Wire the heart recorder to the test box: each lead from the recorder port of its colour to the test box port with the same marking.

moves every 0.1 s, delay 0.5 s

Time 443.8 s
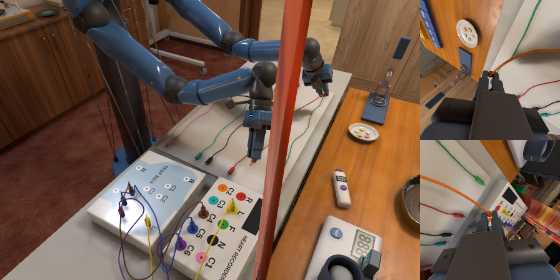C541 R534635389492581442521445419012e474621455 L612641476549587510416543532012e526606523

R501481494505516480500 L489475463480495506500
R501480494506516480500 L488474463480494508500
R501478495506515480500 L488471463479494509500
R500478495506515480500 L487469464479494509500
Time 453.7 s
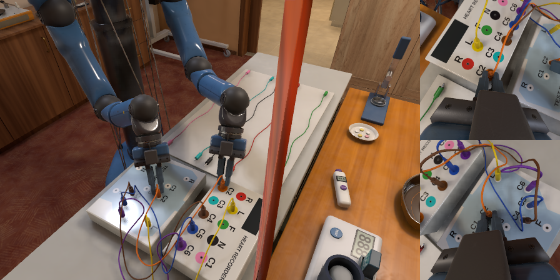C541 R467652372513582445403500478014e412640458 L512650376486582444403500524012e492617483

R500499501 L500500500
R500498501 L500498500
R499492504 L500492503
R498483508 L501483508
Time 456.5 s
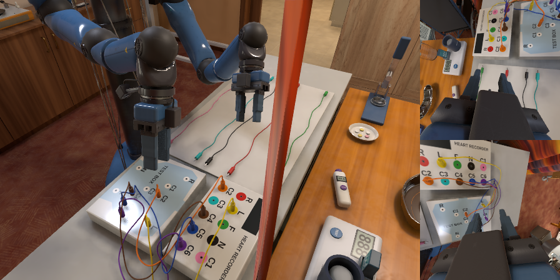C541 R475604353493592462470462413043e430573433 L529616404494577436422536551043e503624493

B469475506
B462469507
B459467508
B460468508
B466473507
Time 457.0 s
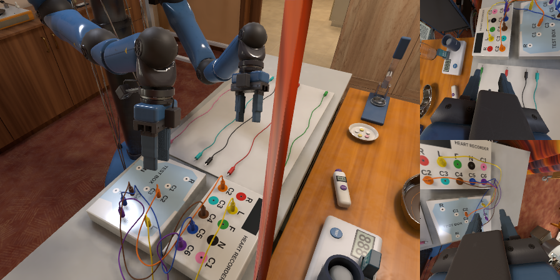C541 R473605354492592462470462413043e426573435 L527617406494577436422536551043e498624495

B474479505
R504502499500500501500 B484487503
R503502499
hold
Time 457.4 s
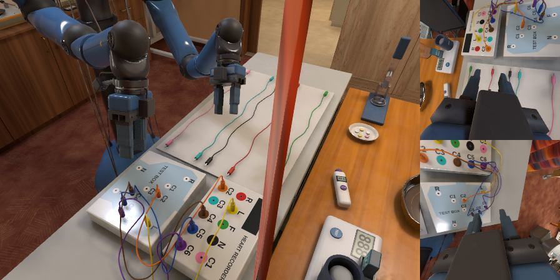C541 R454603365494592462472462412043e407573444 L507615418496577436421537549043e478624505

hold
hold
hold
hold
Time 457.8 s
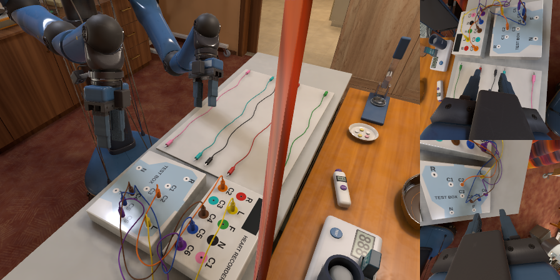C541 R446603369494592461473461412043e399573447 L498615422497577436420537548043e469624510

hold
hold
hold
hold
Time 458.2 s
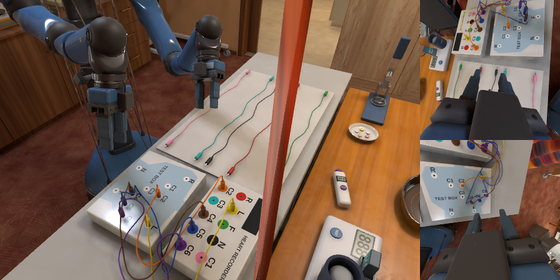C541 R448604368494592462473461412043e399573447 L500616421496577436420536548043e469624509

R500500501 L502501502500500499500
R501502503500498501500 L506503505501499498500
R506509508499495504500 L517510513503497495500
R511515513499492507500 L529519521505496492500
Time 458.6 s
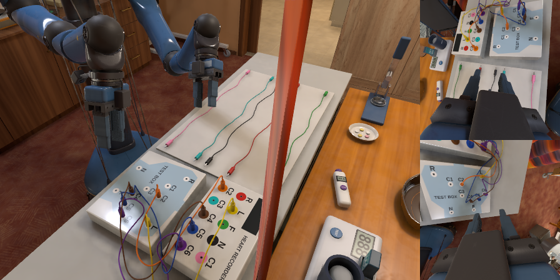C541 R447604368494592462473461412043e399573447 L500616422496577436420536548043e469624510

R514520517499489510500 L539526530507495489500
R515522520498487511500 L544528536508494487500
R515523522498487511500 L543527541510494487500
R514522522498487511500 L541526544511494487500
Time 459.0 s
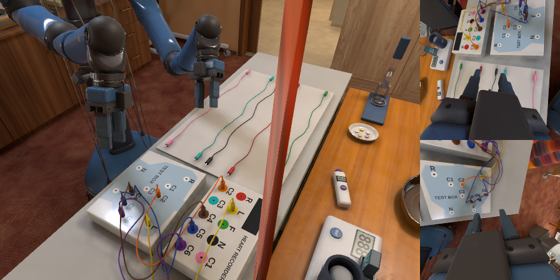C541 R448605369493592461476461411043e400575448 L502617423499577437421538548043e470625511

R512522522498487511500 L538525546511494487500
R511523523499487511500 L536524548512494488500
R511522524499487511500 L534522551513495489500
R511521524498487512500 L532521554514495490500
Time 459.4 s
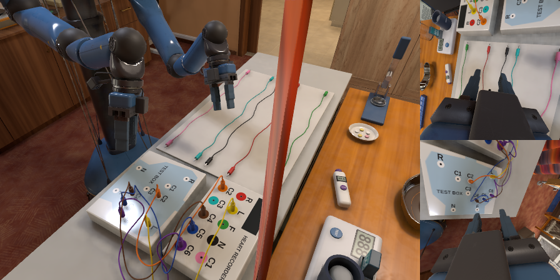C541 R455615378486589457501457410043e405584455 L522630439520583448425547546043e471631518

R510520525498487512500 L529519556515495490500
R509520526499487512500 L525518558516495491500
R507520526499487512500 L521516560517494492500
R506519526498487512500 L519515561517494493500
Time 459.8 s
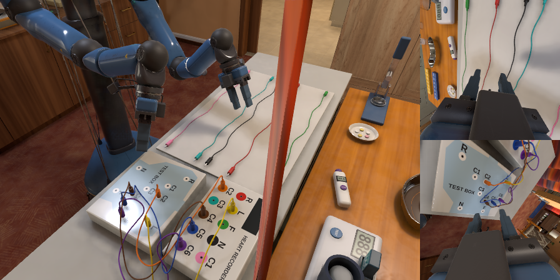C541 R460624387481586452523457413043e409594462 L536640458537585463429551549043e471638527

R506519527498487512500 L515513562518495494500
R505518527498487513500 L512511564519495495500
R503518527498487513500 L508509565519495496500
R502517528498487513500 L504507565519495497500
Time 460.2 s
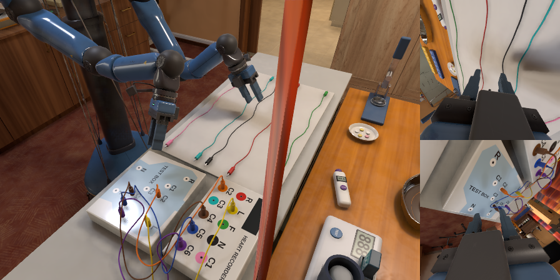C541 R465635399475580445551462422043e411604471 L549649486552585490433548556043e469645536

R502517529497487513500 L500505566520494498500
R501516529497488513500 L496503566521494499500
R499516529497488514500 L492501566521494500500
R498514528497488514500 L489499564521493501500
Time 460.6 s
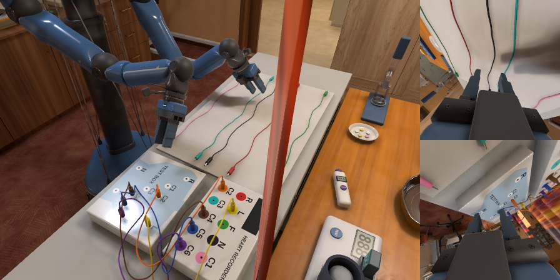C541 R467642410473574438569471434043e411614481 L555654511558580513432539562043e466650545

R497512525498489513500 L487498556519494502500
R497510521498492510500 L487497545515495503500
R498507514499495506500 L491498529510496502500
R499503506499497503500 L496499513505498501500
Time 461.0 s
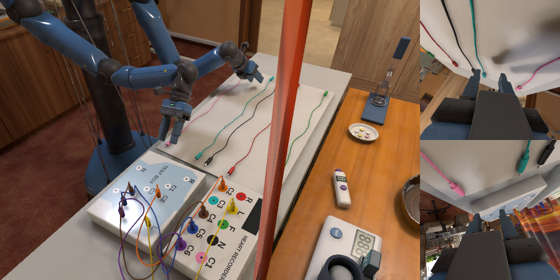C541 R467649422471566430585484450043e409623491 L555656540558571541428521566043e461655553

R500501502
L500499500
hold
hold
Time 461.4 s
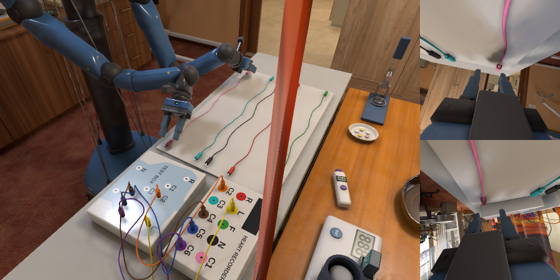C541 R466655433472558424593499465043e406630497 L549655564551559563422501562043e456658558

hold
hold
hold
R499499499 L499500499
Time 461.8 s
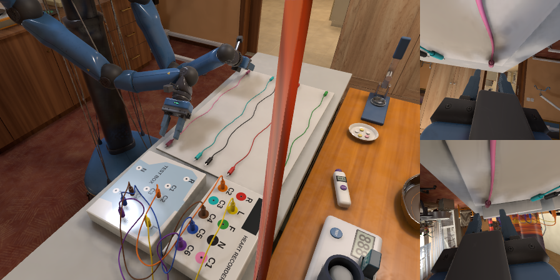C541 R466655434472557423594500466043e406630498 L549655564550558564421500562043e456658559

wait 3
R500503500500500501488 L500502500501500500488
R500507499 L501505499
R499511498501500500500 L501510499500501499500
R499513499 L500513499
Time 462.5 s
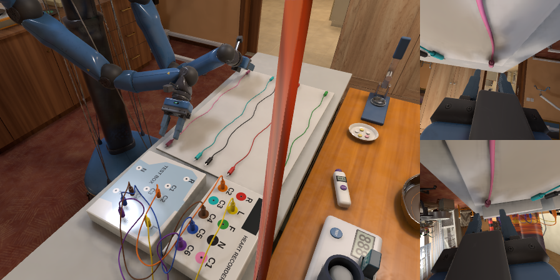C541 R466655434472557423594500466043e405630498 L549655564550558564421500562043e456658559

R499511500 L499511500
R500507500 L500507500
hold
hold
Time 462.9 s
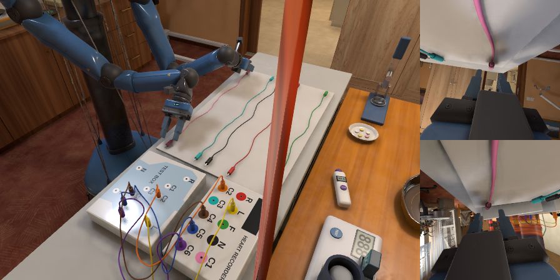C541 R466659433471558423594501465031e405630497 L549658564551557564422500562031e455658559

R500501500500500500469 L500500500500500501469
hold
L500500500500500500500
hold
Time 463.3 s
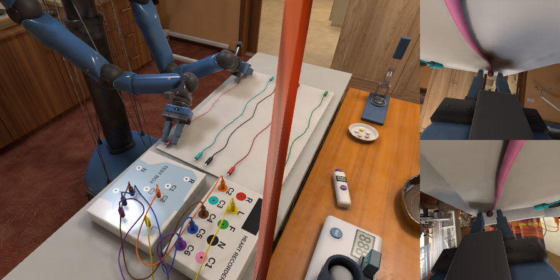C541 R466661433472558423594500466031e405630497 L549661564552557564422500562031e453659560

hold
hold
hold
hold
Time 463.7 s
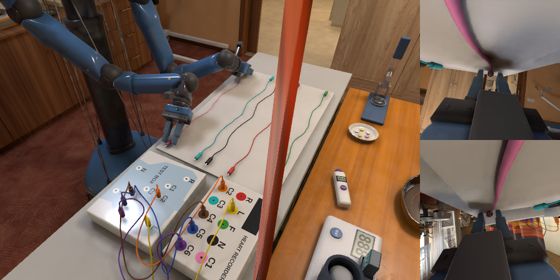C541 R466661433472557423594500466012e405630497 L549661564551557564422500562027e453659560

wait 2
R500499501 L499499500
R500496502 L499495498
R503486505 L497486495
R505476507 L496477491
R506472508500502497500 L499473484498501499500
R506474507501503494500 L505475476496502498500
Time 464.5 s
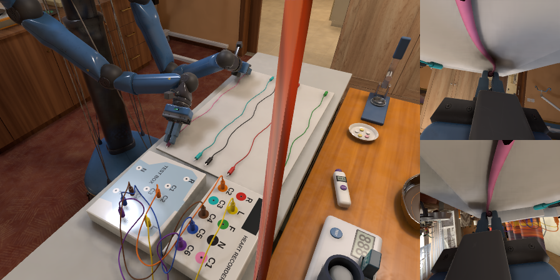C541 R466661433472557423594500466012e405630497 L549661564551557564422500562011e453659560

R507480504502505490500 L516484465493504496500
R506489500503508486500 L525494455489505495500
R505494497504509483500 L529500449487505495500
R505495496504509482500 L529501445485506495500
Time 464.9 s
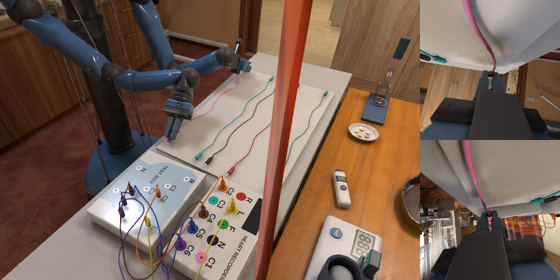C541 R468652436472558424593499465012e407628498 L548652559552558563422501563011e456657557

R505494496504510482500 L526500443484505495500
R506493497504510482500 L523499442483505496500
R506493498505510482500 L520498441483505497500
R506493498505510482500 L517497440482504498500
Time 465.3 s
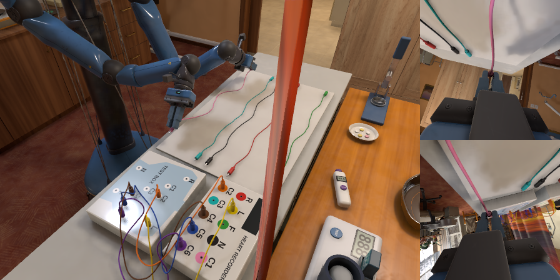C541 R471646436477567429587482455012e409626497 L557648541559562551427515566011e465652549

R506492498505510483500 L514495439481503499500
R506490498506510483500 L510494438481503500500
R506489498506511483500 L507492438481503501500
R506489498506511483500 L504490438480502502500
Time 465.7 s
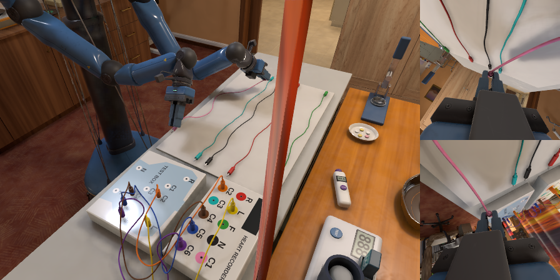C541 R473644435485575436574465442012e409625493 L567648519565568533432533565011e472645540

R506488498506511483500 L500489438480501503500
R506486499506510484500 L496488438480501504500
R506486500507510484500 L493486439480501505500
R506485500508511484500 L490484440480500506500
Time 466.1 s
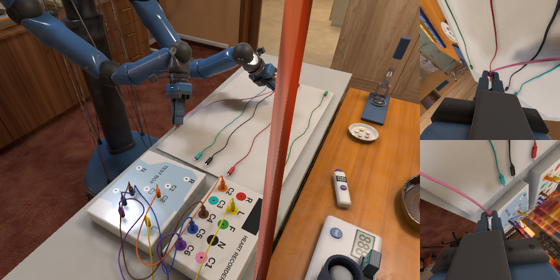C541 R476640434498583445549453427012e408624490 L573646488567574508435552555011e478636530

R505484500508511484500 L487482441480499508500
R505484500508510485500 L484481442481499509500
R504483500508510485500 L481479444481499510500
R504481501508510485500 L478477445481498511500
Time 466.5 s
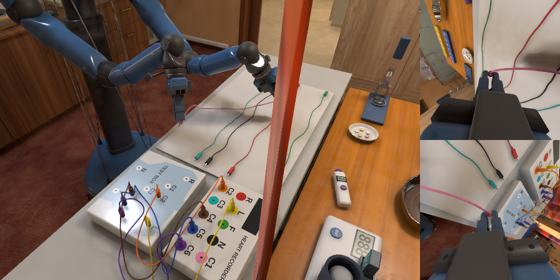C541 R479635434510587451527450418012e408623487 L572641464563577488432561541011e482625521

R504481501509509486500 L476475447481498513500
R504481501509509486500 L473474449482498514500
R503480502509509486500 L471473451483497515500
R502479502510509486500 L469471453483496516500
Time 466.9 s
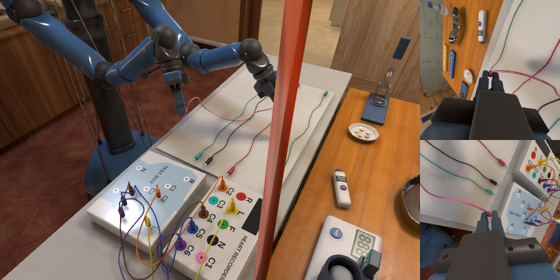C541 R481627433525588460499459409012e407622483 L565632436552577464423561519011e483613512

R501478502510509487500 L467469456483496517500
R501479503510508488500 L466469460485496517500
R500481503509507489500 L470472466487497515500
R500484502507505491500 L475477474490498513500
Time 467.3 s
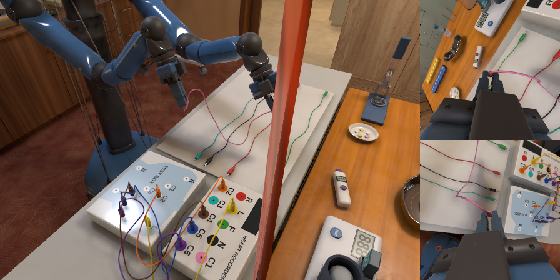C541 R483620434537586466480472406012e406621480 L555623416540575447413549503011e483600505

R500490501504503494500 L484485484493498509500
R500495501502501497500 L493492493
L498497498499500501500
hold
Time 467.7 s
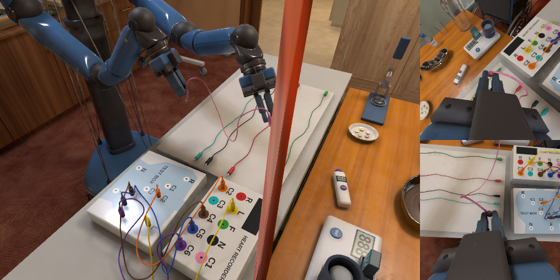C541 R484610435550582473464492407012e405619477 L540610397525569433404524489011e480587499

hold
hold
hold
hold
